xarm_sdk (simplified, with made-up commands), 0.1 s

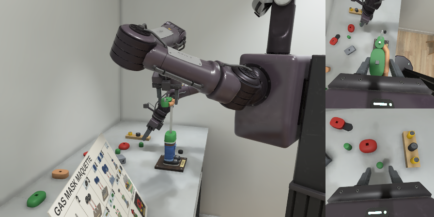R 722 -65 60, 43 26 -86, 51 -86 0, 52. L 428 100 326, 24 -37 -90, -84 -55 0, 55. Base. Camera -264 904 536, 65 -73 -22, -74 -67 3
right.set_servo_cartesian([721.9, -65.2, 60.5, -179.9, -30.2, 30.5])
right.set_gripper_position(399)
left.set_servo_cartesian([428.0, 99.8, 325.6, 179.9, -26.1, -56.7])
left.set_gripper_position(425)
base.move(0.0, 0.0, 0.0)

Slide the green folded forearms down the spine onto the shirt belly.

right.set_servo_cartesian([722.0, -65.0, 60.2, -179.9, -30.2, 30.5])
left.set_servo_cartesian([430.1, 88.0, 328.6, 180.1, -27.1, -59.7])
left.set_gripper_position(349)
base.move(0.1, -0.1, 0.0)
